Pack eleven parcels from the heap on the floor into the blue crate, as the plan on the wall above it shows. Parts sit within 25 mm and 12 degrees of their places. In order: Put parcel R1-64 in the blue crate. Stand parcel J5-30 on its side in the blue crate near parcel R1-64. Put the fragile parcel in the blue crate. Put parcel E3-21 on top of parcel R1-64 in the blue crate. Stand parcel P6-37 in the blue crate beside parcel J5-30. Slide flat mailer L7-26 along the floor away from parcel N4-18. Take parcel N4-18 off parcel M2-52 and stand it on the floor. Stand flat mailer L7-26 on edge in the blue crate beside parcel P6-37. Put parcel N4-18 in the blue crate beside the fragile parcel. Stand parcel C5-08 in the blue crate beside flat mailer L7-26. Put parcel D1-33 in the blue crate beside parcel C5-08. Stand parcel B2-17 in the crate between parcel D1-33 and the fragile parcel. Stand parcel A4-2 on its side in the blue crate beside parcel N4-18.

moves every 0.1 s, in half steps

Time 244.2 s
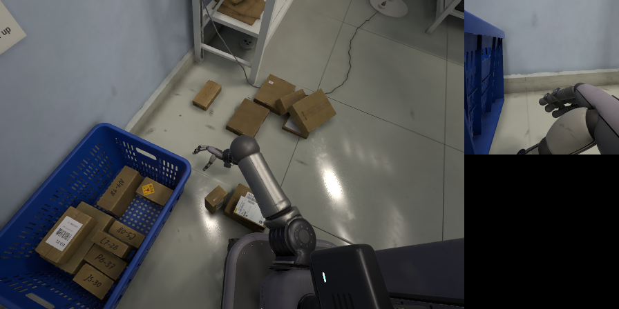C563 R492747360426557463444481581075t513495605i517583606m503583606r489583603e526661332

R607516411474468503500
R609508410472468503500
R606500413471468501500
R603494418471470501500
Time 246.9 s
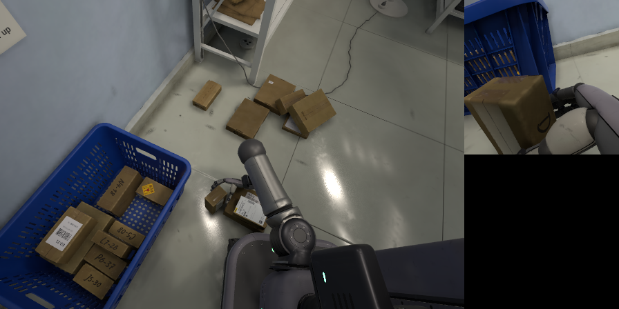C563 R513756326440541431424500565069t513498605i517580606m503580606r489581603e534671336

Rt500503500i500497500m500496500r500496500
Rt500503500i500496500m500496500r500496500
Rt500503500m500495500r500496500
Rt500503500i500497500m500495500r500496500
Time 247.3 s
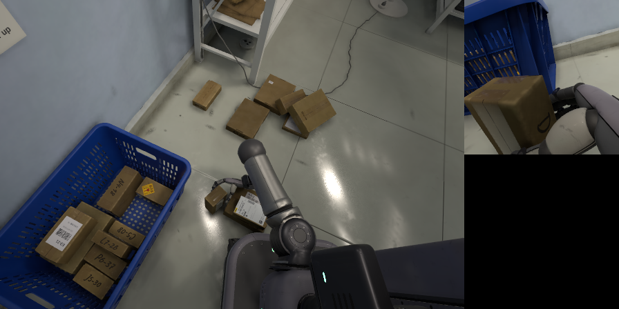C563 R513756326440541431424500565060t513502605i517575606m503575606r489575602e534671336

Rt500503500i500496500m500495500r500496500
Rm500495500r500496500
Rt500503500i500496500m500495500r500495500
Ri500496500m500495500r500495500
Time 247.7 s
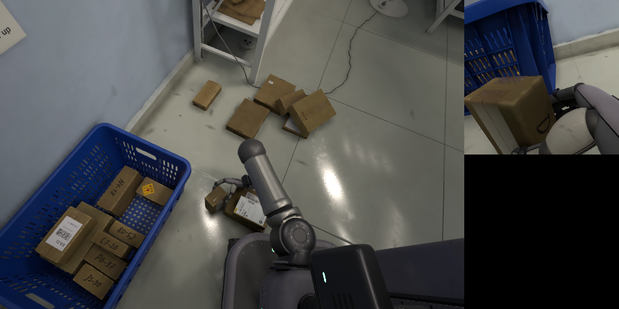C563 R513756326440541431424500565053t513505605i517571606m503569606r489570602e534671336

Rt500503500i500496500m500500499r500495500
Rt500498500i500496500r500495500
Rt500499500i500501500m500499500r500496500
Rt500508500i500497500m500496500r500499499
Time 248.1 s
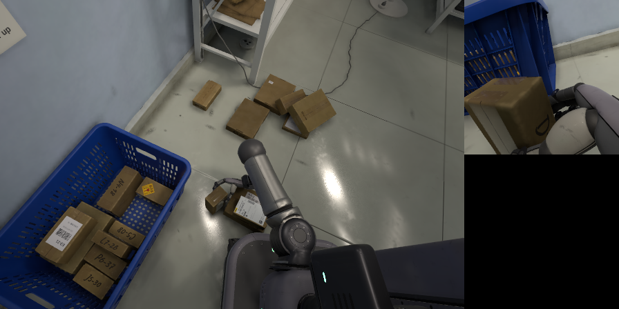C563 R513756326440541431424499565053t513503605i517569606m503569605r489566603e534671336

Rt501517499i500492499m500494499r500497499
Rt501523497i500489498m500493498r500496499
Rt501521498m500494499
R500488500t500522497i500487498m500492499
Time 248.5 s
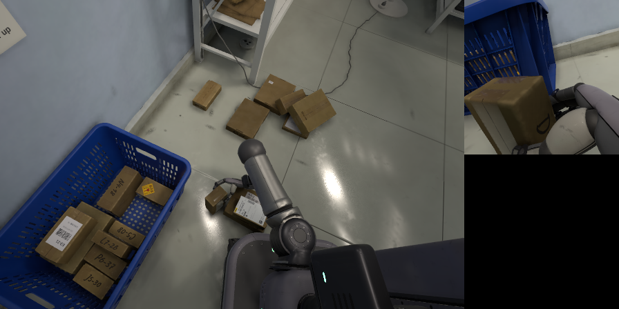C563 R513756326440541431424500565047t513507605i517567605m503567605r489566602e534671336

R500468500500500498500
R500440500
R500412500
R499398513505506503500
